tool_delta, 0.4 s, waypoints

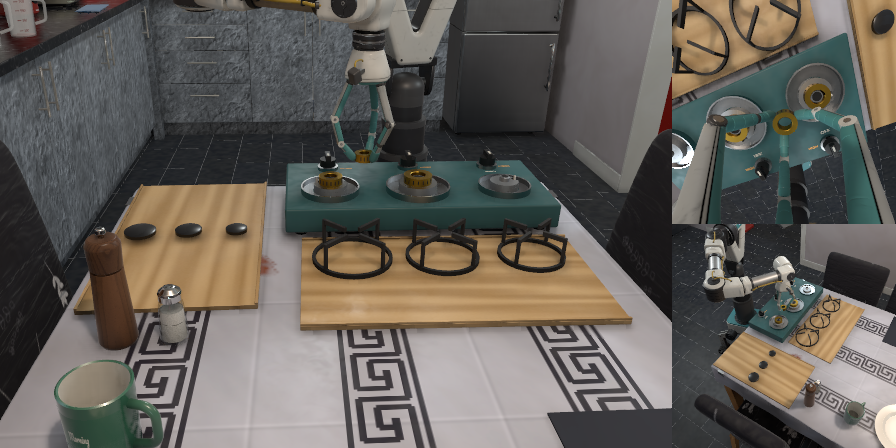R 60 414 1164, 0 100 0, -65 0 76, 32, tips 0 -20 199, 20 12 199, -19 12 199. Base. Camera 549, 0 44 90, 100 -1 0

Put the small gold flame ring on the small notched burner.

R368392496500499486485t500513496i483489493m519489494 B500500500
